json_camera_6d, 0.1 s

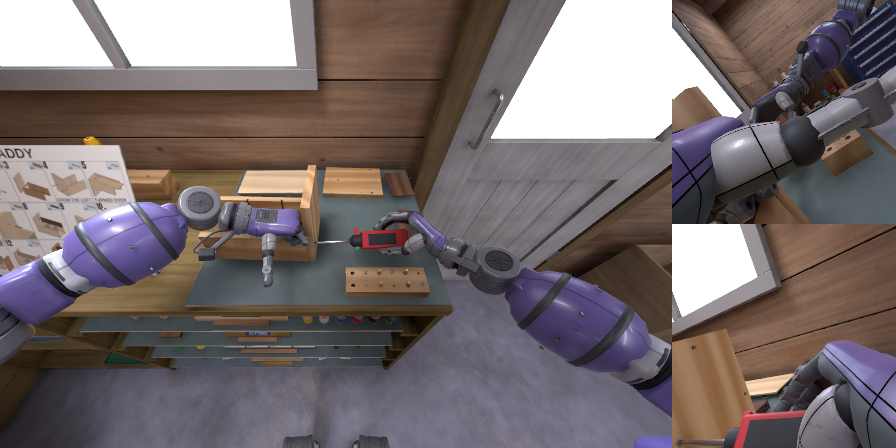R 103 29 519, -87 23 43, -7 -93 37, 36, tips 4 18 123, 21 66 123, 4 71 123, -13 74 121. L -72 55 519, 43 55 72, -90 34 28, 5, tips 123 -19 41, 20 -42 64, 3 -36 55, -10 -37 57. Base. Head 0 49. Camera 501, 0 -66 -75
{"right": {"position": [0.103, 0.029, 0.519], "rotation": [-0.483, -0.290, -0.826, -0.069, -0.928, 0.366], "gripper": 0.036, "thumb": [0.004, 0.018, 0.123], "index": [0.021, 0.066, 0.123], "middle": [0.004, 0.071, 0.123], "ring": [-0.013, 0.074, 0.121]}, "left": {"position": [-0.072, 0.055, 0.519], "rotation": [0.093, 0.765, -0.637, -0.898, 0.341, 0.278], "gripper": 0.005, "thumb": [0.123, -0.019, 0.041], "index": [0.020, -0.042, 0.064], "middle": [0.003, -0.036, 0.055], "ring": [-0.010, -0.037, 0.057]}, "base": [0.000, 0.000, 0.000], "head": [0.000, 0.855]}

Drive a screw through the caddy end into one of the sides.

{"right": {"position": [0.088, 0.037, 0.518], "rotation": [-0.466, -0.302, -0.832, -0.102, -0.915, 0.389], "gripper": 0.021, "thumb": [0.017, 0.058, 0.111], "index": [0.020, 0.051, 0.119], "middle": [0.005, 0.060, 0.121], "ring": [-0.013, 0.069, 0.121]}, "left": {"position": [-0.063, 0.065, 0.529], "rotation": [0.075, 0.754, -0.653, -0.912, 0.317, 0.261], "gripper": 0.005, "thumb": [0.124, -0.019, 0.041], "index": [0.020, -0.042, 0.064], "middle": [0.005, -0.037, 0.061], "ring": [-0.010, -0.039, 0.062]}, "base": [0.000, 0.000, 0.000], "head": [-0.002, 0.852]}
